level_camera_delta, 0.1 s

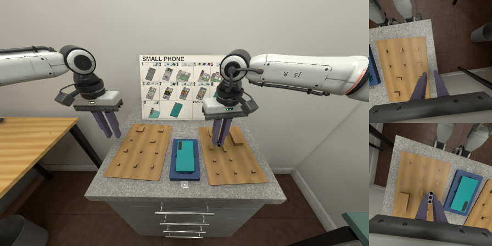R 121 355 324, 0 100 0, -99 0 -13, 14. L -266 351 353, 0 100 0, -100 0 2, 23. Base. Head 0 40. Camera 418, 0 64 76, 100 0 0

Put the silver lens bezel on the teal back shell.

R440500503500508500498 L500500500 B500500500 E501500
